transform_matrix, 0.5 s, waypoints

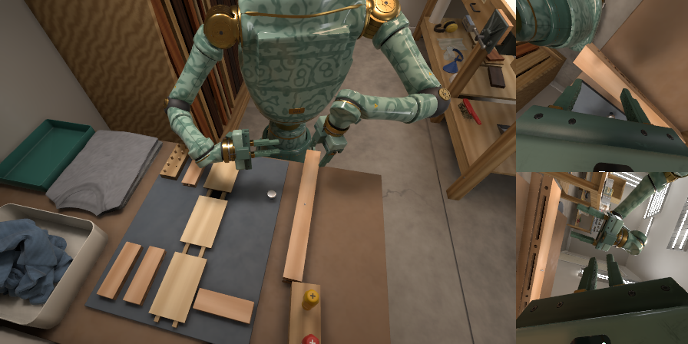R 396 -112 990, 0 100 0, -50 0 86, 18. L 368 34 909, -8 -21 -97, 97 19 -13, 71. Base. Camera 913 -185 1569, -60 2 -80, 8 100 -3
right matrix: -0.865 -0.502 -0.001 0.396 0.000 -0.002 1.000 -0.112 -0.502 0.865 0.002 0.990; gripper: 0.018
left matrix: -0.210 0.974 -0.084 0.368 0.958 0.188 -0.215 0.034 -0.194 -0.126 -0.973 0.909; gripper: 0.071
base: 0.000 0.000 0.000

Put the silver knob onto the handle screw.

right matrix: -0.866 -0.501 -0.001 0.396 0.004 -0.008 1.000 -0.112 -0.501 0.866 0.008 0.990
left matrix: -0.818 0.527 0.229 0.361 0.506 0.850 -0.148 0.027 -0.273 -0.005 -0.962 0.897
base: 0.000 0.000 0.001
